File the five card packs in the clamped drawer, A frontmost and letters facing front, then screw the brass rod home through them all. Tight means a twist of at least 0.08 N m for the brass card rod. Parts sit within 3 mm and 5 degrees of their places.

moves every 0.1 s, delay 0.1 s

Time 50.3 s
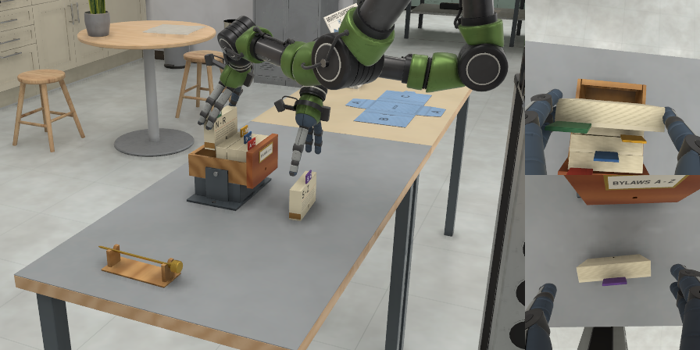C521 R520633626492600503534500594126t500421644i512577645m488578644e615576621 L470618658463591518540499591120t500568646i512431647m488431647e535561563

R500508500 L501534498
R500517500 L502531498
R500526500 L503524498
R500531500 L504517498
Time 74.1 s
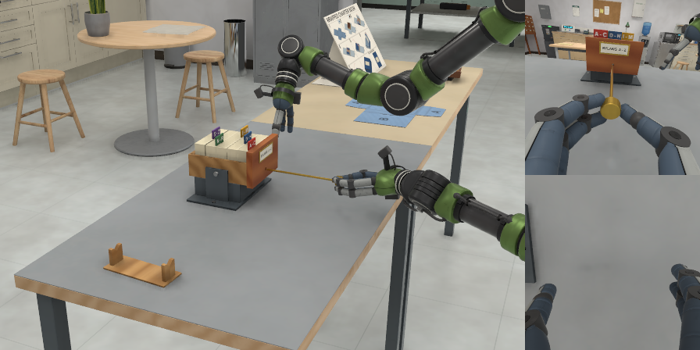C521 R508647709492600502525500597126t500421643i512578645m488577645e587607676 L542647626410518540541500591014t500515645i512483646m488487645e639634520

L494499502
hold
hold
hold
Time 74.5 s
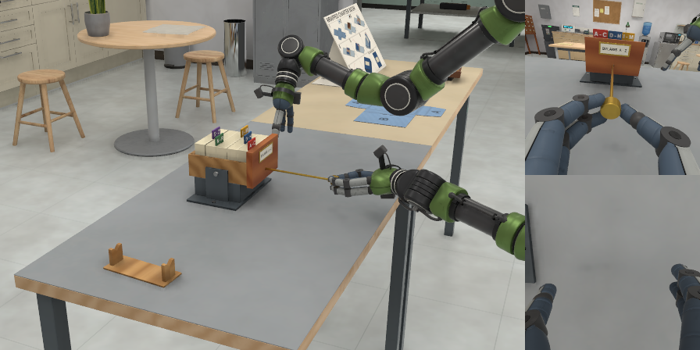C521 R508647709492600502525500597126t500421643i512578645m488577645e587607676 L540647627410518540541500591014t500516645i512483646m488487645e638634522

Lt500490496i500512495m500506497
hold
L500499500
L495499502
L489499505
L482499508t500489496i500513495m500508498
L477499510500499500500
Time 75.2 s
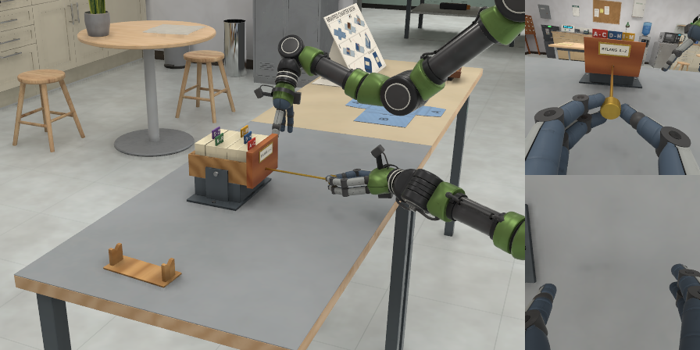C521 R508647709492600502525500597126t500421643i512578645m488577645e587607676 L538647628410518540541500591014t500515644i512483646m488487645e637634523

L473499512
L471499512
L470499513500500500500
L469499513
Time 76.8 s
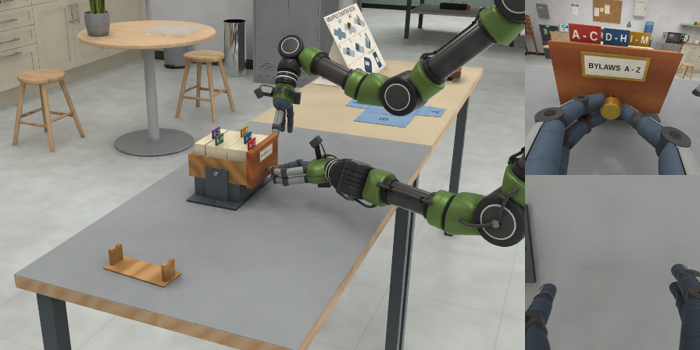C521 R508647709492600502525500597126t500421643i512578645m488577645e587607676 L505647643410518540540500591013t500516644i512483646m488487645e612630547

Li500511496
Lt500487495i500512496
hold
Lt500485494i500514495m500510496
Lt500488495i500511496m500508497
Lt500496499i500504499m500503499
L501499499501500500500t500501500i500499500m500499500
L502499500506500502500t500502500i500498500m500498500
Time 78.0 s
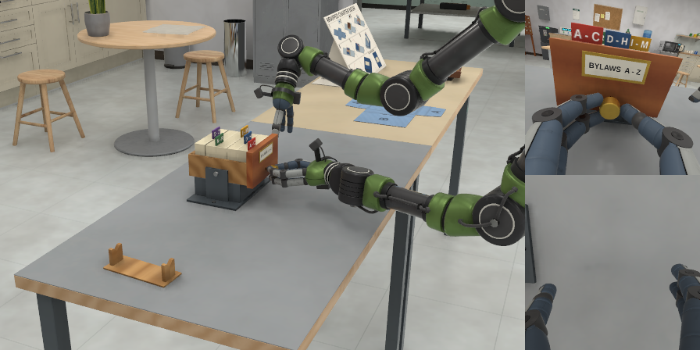C521 R508647709492600502525500597126t500421643i512578645m488577645e587607676 L505647644410510541541491591017t500517644i512481646m488484646e612630547

L500499498512498505500t500493498i500508498m500507498
L499499498t500493497i500509497m500508497
L498498499t500492497m500507498
L498498499497500502500
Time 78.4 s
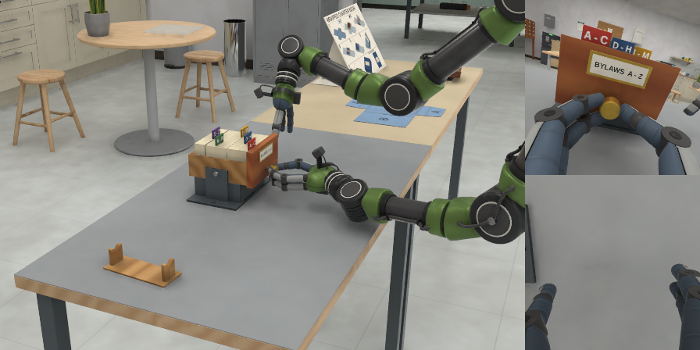C521 R508647709492600502525500597126t500421643i512578645m488577645e587607676 L505647644409500541540482590014t500515644i512482646m488486646e611630548

L499499500487500506500t500493498i500507498m500505499
L499499500477500510500t500492497i500508497m500506498
L499499500470500514500t500491497i500509497m500507498
L499499499467500515500t500492497
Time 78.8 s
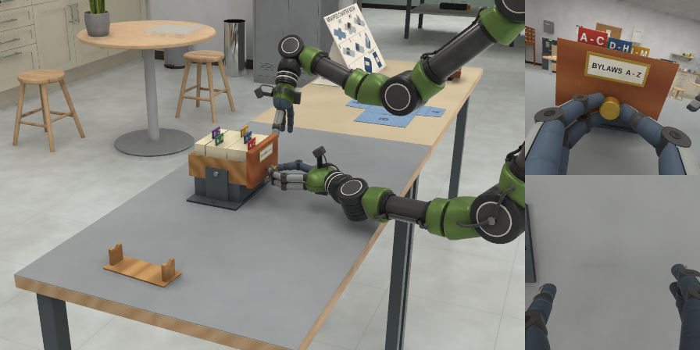C521 R508647709492600502525500597126t500421643i512578645m488577645e587607676 L505647644409500541541493591014t500515644i512482646m488486646e611630548

L499499499465500516500
L499498499465500516500
L499498499464499516500
L499498500462499517500
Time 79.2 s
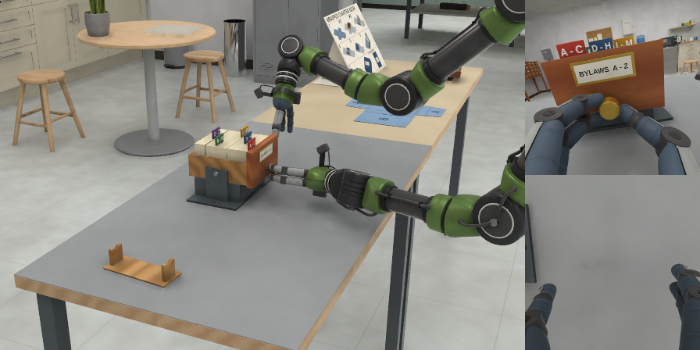C521 R508647709492600502525500597126t500421643i512578645m488577645e587607676 L504648643409500541539532586014t500514644i512481646m488486646e612630547

L499498500456499520500
L499499500450500523500
L499498499443500526500
L499498499437499529500
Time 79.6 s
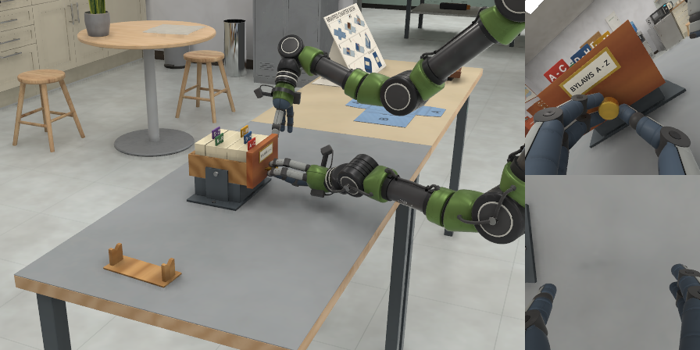C521 R508647709492600502525500597126t500421643i512578645m488577645e587607676 L504648643409500541528572563014t500514644i512481646m488485646e612630549

L499498499432499531500
L499498499430499532500
L499498500429499532500
L500498500430499532500t500495498i500509497m500507498
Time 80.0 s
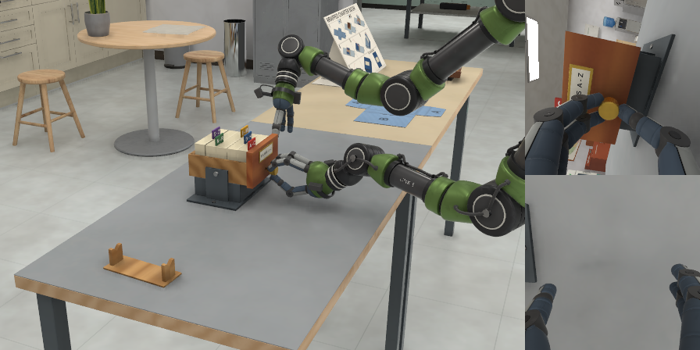C521 R508647709492600502525500597126t500421643i512578645m488577645e587607676 L504648642409500541500600500014t500514644i512481646m488485646e611628554

L501498501445499525500t500498499i500504499m500503499
L502499501t500501500i500499500m500499500
L502500501501499500500t500501500i500498500m500498500
L502500501531500486500t500502500i500496500m500497500
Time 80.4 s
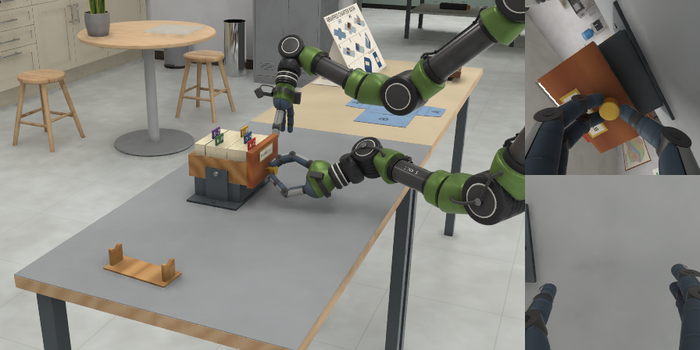C521 R508647709492600502525500597126t500421643i512578645m488577645e587607676 L504647642409500541474577441016t500516644i512481646m488484646e610626560

L502500501554500476500t500502500
L502499500565500471500i500499500
L501498499569500469500
L501498499570500468500i500501500
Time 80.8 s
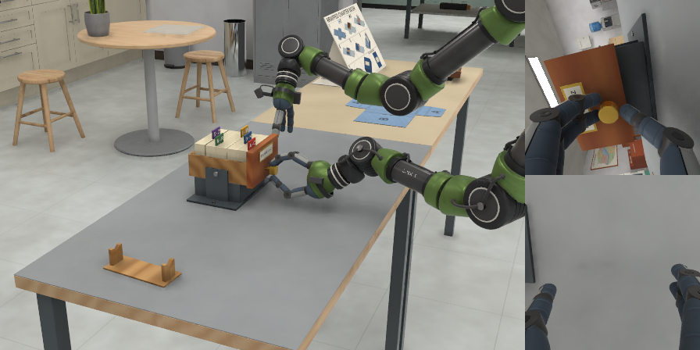C521 R508647710492600502525500597126t500421643i512578645m488577645e587607677 L504648643409500541491598480022t500518644i512478646m488479647e611627556

L501497499567500470500m500503499
L501497499563500472500m500504499
L501497499557500475500
L501497498549500478500m500504499
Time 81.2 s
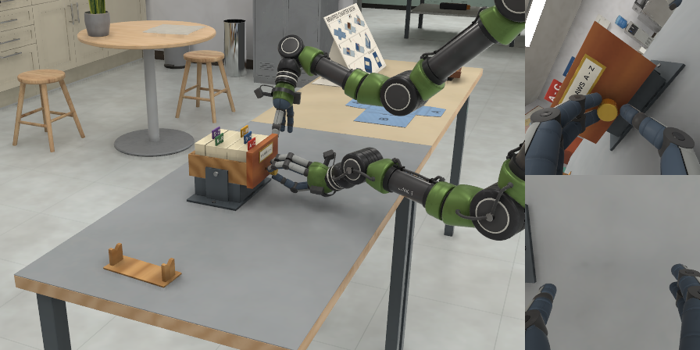C521 R508647709492600502525500597126t500421643i512578645m488577645e587607676 L505648644409500541522584550022t500518644i512479646m488479647e612629550

L501498498543500481500m500504499
L500498498538500483500m500504499
L500498499536500484500t500498501i500504500m500500501
L500498499535500484500m500499500
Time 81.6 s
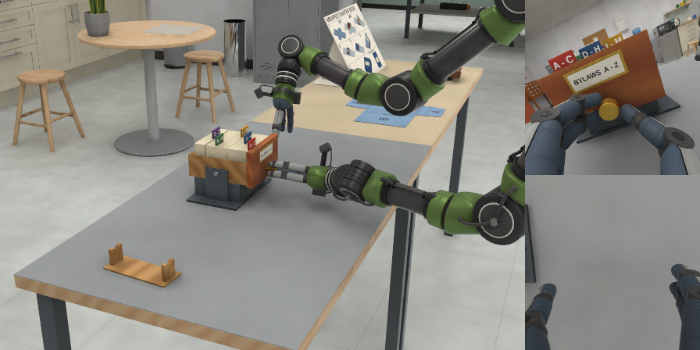C521 R508647709492600502525500597126t500421643i512578645m488577645e587607676 L505647644409500541538539584021t500518644i512479646m488481646e612630547

L500498499535499484500t500498501i500505500m500498500
L501498498535499484500t500501500i500501499m500502499
L500499498532499486500t500497498i500504498m500506498
L500498498523500490500t500493496i500507497m500509497
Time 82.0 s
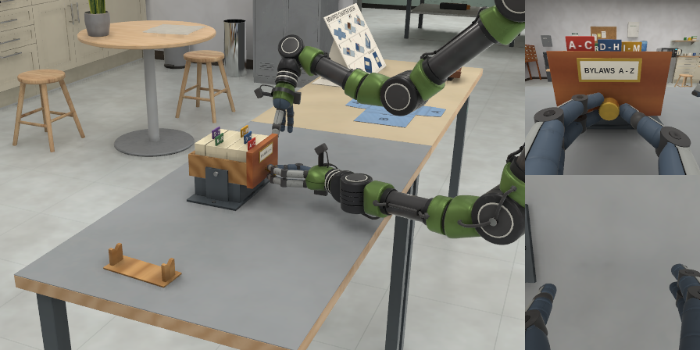C521 R508647709492600502525500597126t500421643i512578645m488577645e587607676 L505647644409501541541499591019t500517645i512481646m488481646e611630548

L500498498514500495500t500491497i500508498m500508498
hold
Lt500496499i500504499m500502500
hold
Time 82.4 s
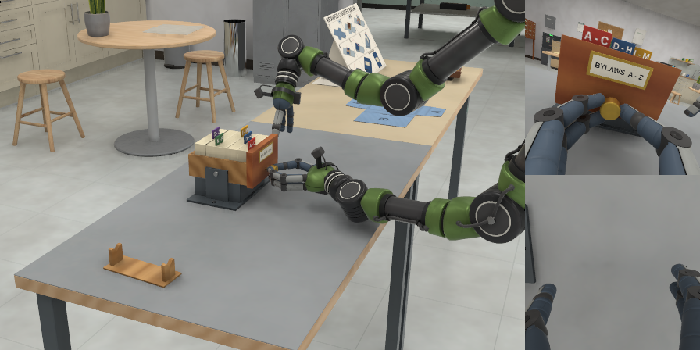C521 R508648710492600502525500597126t500422643i512578645m488577645e587607676 L504647644409500541540482590015t500516644i512482646m488485645e611630548

hold
Lt500494498i500505498m500503499
hold
L501499499497500501500
L501499499488500505500
L501499499478500510500
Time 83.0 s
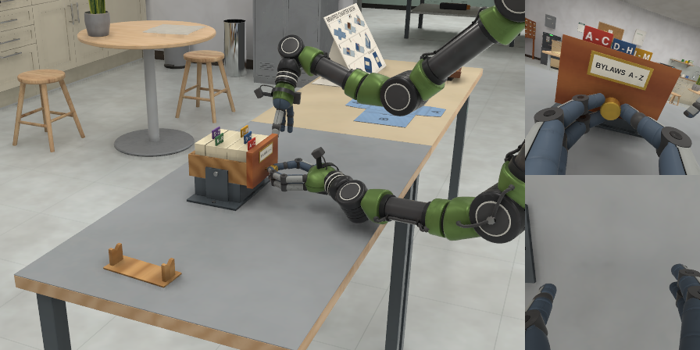C521 R508647709492600502525500597126t500421643i512578645m488577645e587607676 L504647644409500541540482590015t500516644i512482646m488485645e611630548

L501499499471500513500
L501500499467500515500
L501499499466500516500
L501499499465500516500
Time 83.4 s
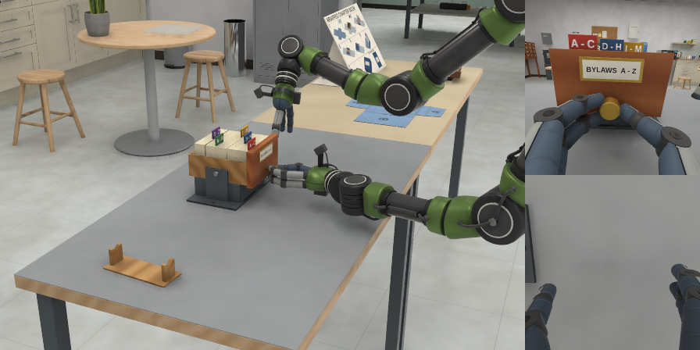C521 R508647709492600502525500597126t500421643i512578645m488577645e587607676 L504647644409500541541510591015t500515644i512482646m488485645e612630547

L501499498465500516500t500494498i500507498m500505499
L501499498463500517500t500493497i500508498m500506498
L501499499458500519500t500492497i500509498m500507498
L501499499452499522500m500507498
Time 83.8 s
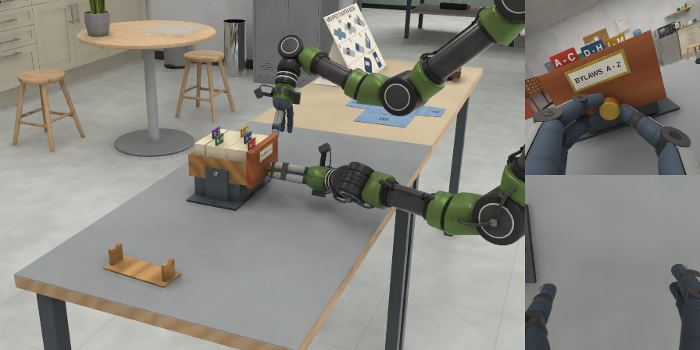C521 R508648709492600502525500597126t500421643i512578645m488577645e587607676 L504647643409500541536549579015t500515644i512482646m488485646e612630547

L501499498444499525500i500509497
L500499498438499528500
L501499498433499530500
L501499498430499531500
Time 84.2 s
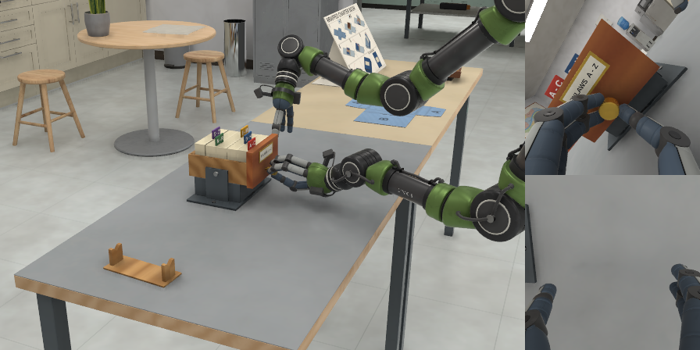C521 R508647709492600502525500597126t500421643i512578645m488577645e587607676 L504648643409500541518590540014t500514644i512482646m488484646e612629550

L501498498429500532500
L501498499429500532500t500493497
L501498500442500526500t500497499i500504499m500503499
L502499500462499517500t500500499i500499500m500499500
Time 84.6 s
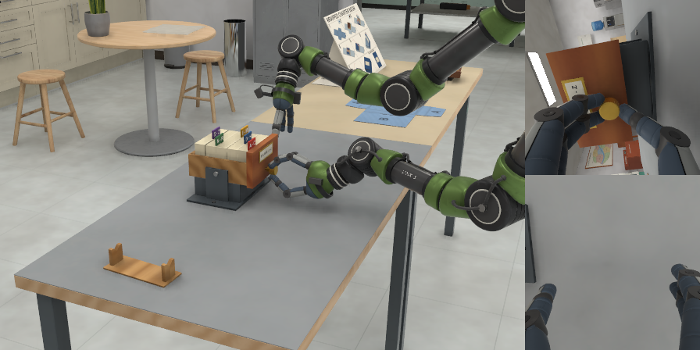C521 R508647709492600502525500597126t500421643i512578645m488577645e587607676 L504647642409499541484593467014t500515644i512482646m488485646e611627557

L502500501493499502500t500501500i500498500m500498500
L502501501525500488500t500502500i500496500m500496500
L502501501550500477500t500502500
L502501501563500471500i500499500
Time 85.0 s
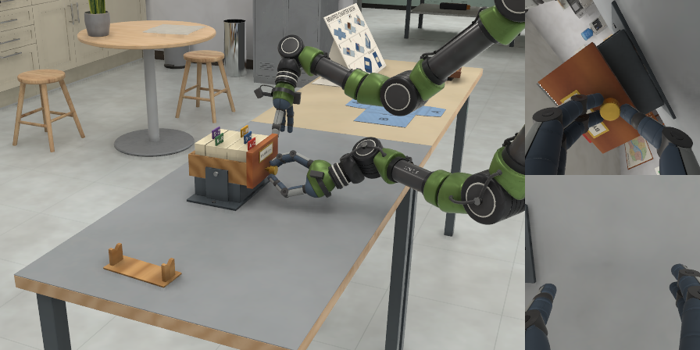C521 R508647710492600502525500597126t500421643i512578645m488577645e587607676 L504647643409500541476582448019t500517644i512480646m488483646e610626559

L502500500568500469500m500499500
L502499501569501469500
L501498500568501470500
L501498499564500472500
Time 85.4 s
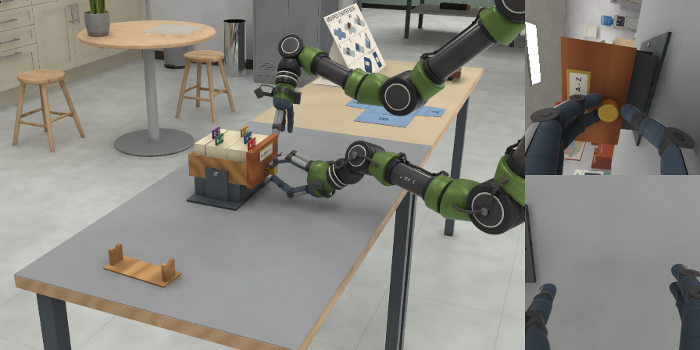C521 R508647709492600502525500597126t500421643i512578645m488577645e587607676 L504648644409500540510597523022t500518644i512479646m488479646e612629551

L501497499559500474500m500502499
L501497498550500477500m500503499
L500498498543500481500
L500498498538500483500m500503500
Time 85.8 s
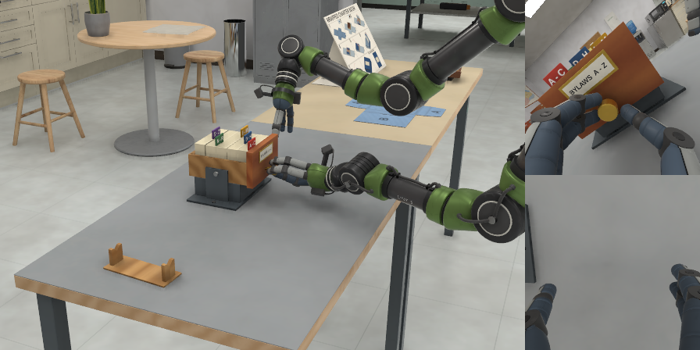C521 R508647709492600502525500597126t500421643i512578645m488577645e587607676 L505647644409500541531565570022t500518644i512479646m488479646e612630548

L500498499537500484500t500498502i500504501m500503501
L501498499536500484500t500498501m500503501
L501498498535500484500t500497501i500499500m500498500
L500498498534500485500t500500499i500501499m500501499
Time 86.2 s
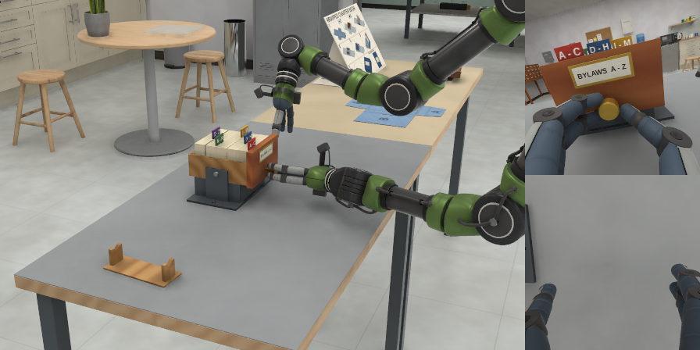C521 R508647709492600502525500597126t500421643i512578645m488577645e587607676 L504647644409500541540526588019t500517645i512480647m488481647e612630547

L500498498533500486500t500497498i500504498m500504498
L500497498525499489500t500493496i500508497m500507498
L500498498514499494500t500497499i500505499m500504500
L501499498497499502500t500496499i500504499m500502500
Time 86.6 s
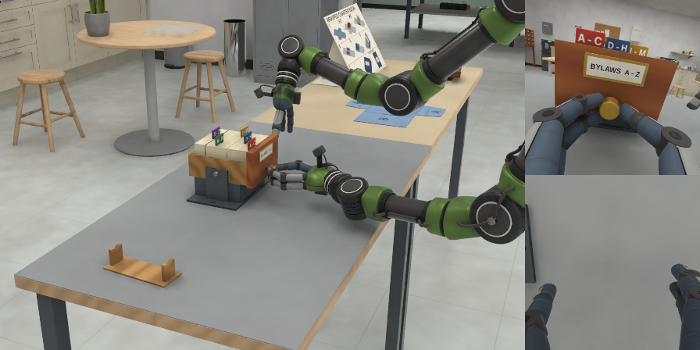C521 R508648709492600502525500597126t500421643i512578645m488577645e587607676 L504647644409500541541488591016t500515644i512481646m488484645e611630548

L501499499483500508500i500504499
L501499499473500513500t500494498i500506499m500503499
L501499499468500515500m500504499
L501499498466500515500i500507498
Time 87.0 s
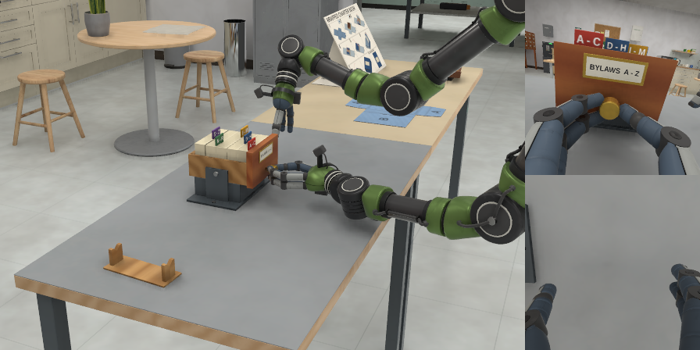C521 R508647709492600502525500597126t500421643i512578645m488577645e587607676 L504647644409500541541499591015t500515644i512481646m488484646e611630548

L500499498466500516500
L500499498465500516500t500494498i500508497m500506498
L501499499464500516500t500493497i500509497
L501499499459500519500t500491497i500510497m500507498
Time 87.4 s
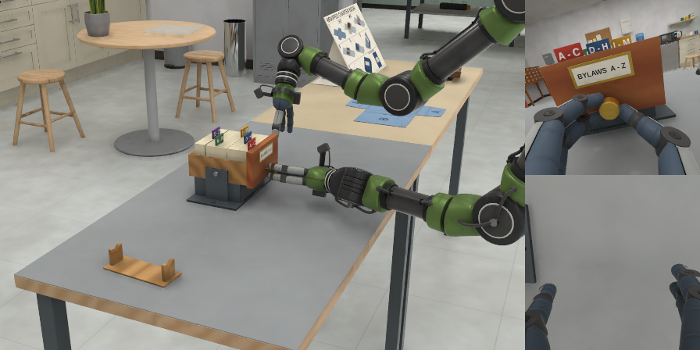C521 R508648709492600502525500597126t500421643i512578645m488577645e587607676 L504647644409500541538538584015t500515644i512481647m488484646e612630547

L501499499453500521500
L501499498446499525500t500492497
L500499498439499528500m500508497
L500498498434499530500
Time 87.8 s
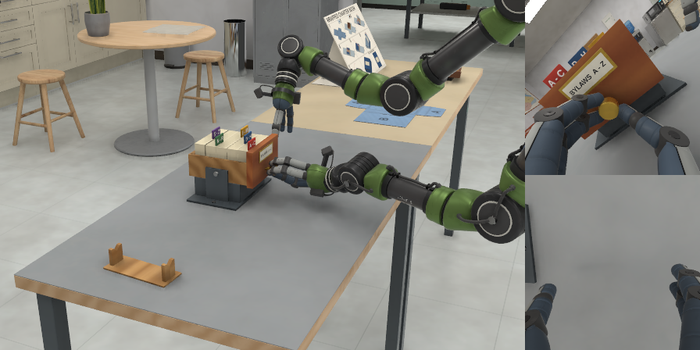C521 R508647709492600502525500597126t500421643i512578645m488577645e587607676 L504648643409500541522584550014t500514644i512481647m488484646e612629550

L500498498431499531500
L501498499429499532500
L501498499429499532500
L502498500438499527500
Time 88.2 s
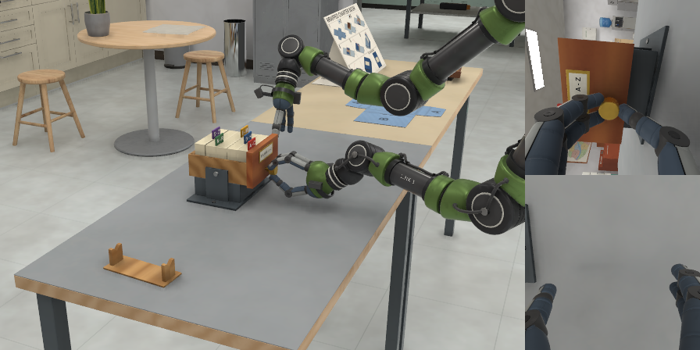C521 R508647709492600502525500597126t500421643i512578645m488577645e587607676 L504648642409499541494599489014t500514644i512481647m488484646e611628555

L502498500458500518500
hold
L502500501
L502500501497500501500
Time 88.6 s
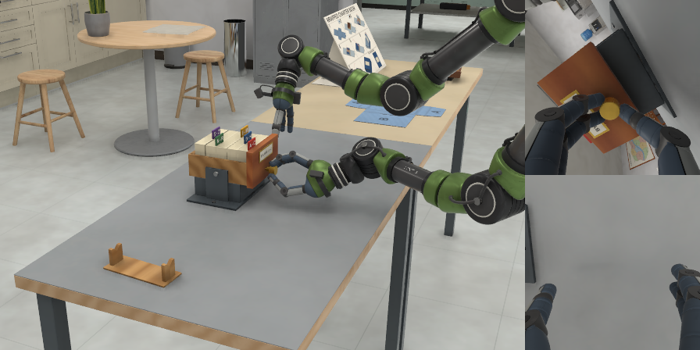C521 R508648710492600502525500597126t500421643i512578645m488577645e587607676 L504647642409500541473575440014t500515644i512482646m488485646e610626560

hold
hold
hold
Lt500495498i500505498m500503499
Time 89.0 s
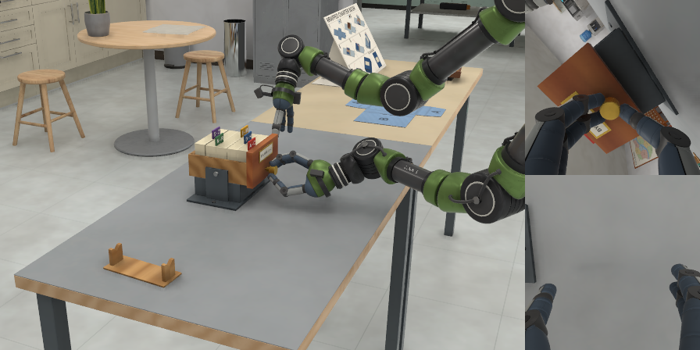C521 R508647709492600502525500597126t500421643i512578645m488577645e587607676 L504647642409499540473574439014t500515644i512482646m488485646e610626560

L502501501502501499500t500499500i500501500m500501500
L502501501520501491500t500501500i500499500m500499500
L502502501541501481500t500502500i500497500m500497500
L502502502558500473500t500503500i500496500m500496500
L502501501566500470500i500497500
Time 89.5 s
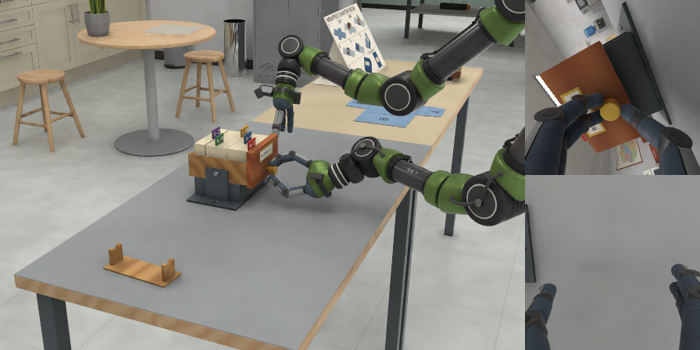C521 R508647709492600502525500597126t500421643i512578645m488577645e587607676 L504647643409499541481589459019t500518645i512481647m488483646e610626559

L501499501569500469500i500499500
L501498500569501469500m500501499
L501498500566501470500m500502499
L501498499562501472500
